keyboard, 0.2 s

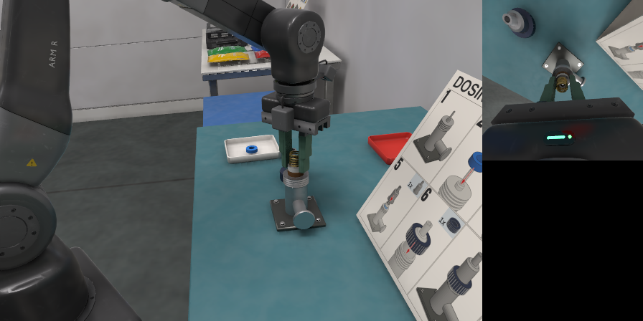R 73 348 668, 0 100 0, 74 0 -67, 27. Camera 461, -3 45 89, 100 7 0

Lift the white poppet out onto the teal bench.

> r6 x10
